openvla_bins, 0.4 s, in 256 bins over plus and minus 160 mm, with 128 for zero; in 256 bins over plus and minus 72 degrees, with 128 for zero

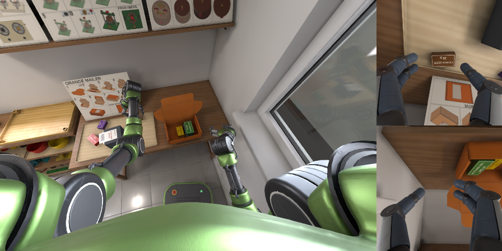R 183 13 768, -16 -25 96, -95 30 -8, 55, tips 0 -37 145, 12 35 146, -12 35 147. L -378 -81 895, 1 49 87, -94 30 -16, 81, tips 0 50 145, 12 -48 147, -12 -48 147. Base. Head -2 60. Camera 1665, 0 -50 -87

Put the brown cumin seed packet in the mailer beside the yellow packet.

128 128 128 128 128 128 110 128 128 128 128 128 128 128 128 128 118 133 158 127 125 123 165 128 128 128 128 128 128 128 128 128 128 128 128 128 128
